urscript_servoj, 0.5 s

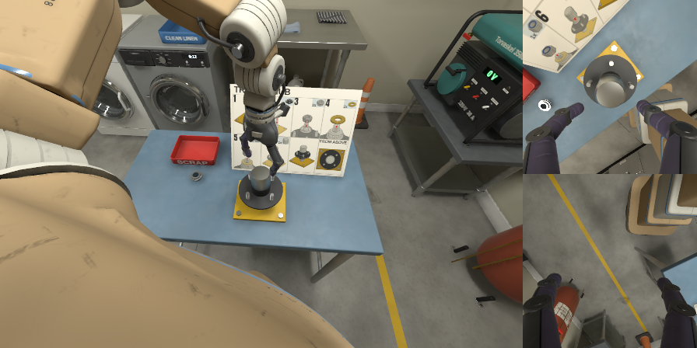R joints -12 131 18 117 -69 35 45, 298 -434 335, 0 0 -100, 0 100 0, 126, tips 0 -74 146, 0 74 147. L joints 119 31 -122 117 -65 14 -106, 349 243 214, 0 0 -100, -14 -99 0, 71, tips 0 45 146, 0 -43 146. Torso joints 567. Base. Head 36 54. Camera 74 42 629, 48 34 -81, 58 -81 0
servoj([-0.2169, 2.2905, 0.3091, 2.0503, -1.2105, 0.6136, 0.7929]) # right
rq_move(0) # right
set_thumb([0.000, -0.074, 0.146]) # right
set_index([0.000, 0.074, 0.147]) # right
servoj([2.0736, 0.5480, -2.1246, 2.0450, -1.1369, 0.2495, -1.8517]) # left
rq_move(111) # left
set_thumb([0.000, 0.045, 0.146]) # left
set_index([0.000, -0.043, 0.146]) # left
set_torso([0.567])
set_base([0.000, 0.000, 0.0000])
set_head([0.6215, 0.9428])

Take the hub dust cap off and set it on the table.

servoj([1.9670, 0.5331, -2.1545, 2.0272, -1.0935, 0.1400, -1.8559]) # left
rq_move(110) # left
set_index([0.000, -0.044, 0.146]) # left
set_base([0.000, 0.000, -0.0001])
